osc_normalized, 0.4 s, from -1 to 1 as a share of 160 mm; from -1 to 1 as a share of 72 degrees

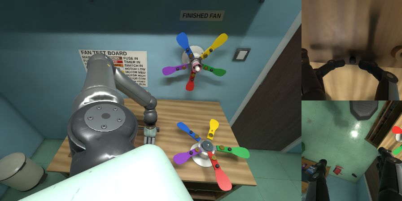R 522 -269 459, 0 0 -100, 0 100 0, 126, tips 0 -75 145, 23 74 147, 0 74 147, -23 74 147. L 293 493 21, -1 -2 -100, 56 83 -3, 30, tips 0 25 129, 23 -103 129, 0 -23 131, -23 -103 129. Base. Head 64 42. Camera 91 76 791, 32 66 -67, 90 -44 0

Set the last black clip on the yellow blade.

[0.000, 0.000, 0.000, 0.000, 0.000, 0.000, -1.00, 0.000, 0.000, 0.000, 0.000, 0.000, 0.000, 0.000, 0.000, 0.000, 0.000, 0.000, 0.000, 0.004, 0.002, -0.056, 0.000, 0.000, 0.000, 0.53, 0.000, 0.000, 0.000, 0.000, 0.000, 0.000, 0.000, 0.000, 0.000, 0.000, 0.000, 0.000, 0.000, 0.000, 0.000, 0.000, 0.000]
